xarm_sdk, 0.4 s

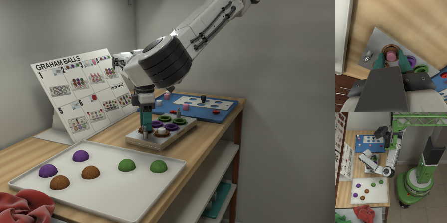R 623 53 48, 0 0 -100, 64 -77 0, 40. Base. Camera 128 958 448, 39 -86 -32, -91 -41 -1
arm.set_servo_cartesian([623.1, 52.6, 48.4, -179.7, 0.0, 39.5])
arm.set_gripper_position(365)
base.move(0.0, 0.0, 0.0)

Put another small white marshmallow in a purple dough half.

arm.set_servo_cartesian([625.1, 47.5, 62.9, -179.9, 0.0, 39.6])
arm.set_gripper_position(350)
base.move(0.1, 0.0, 0.0)
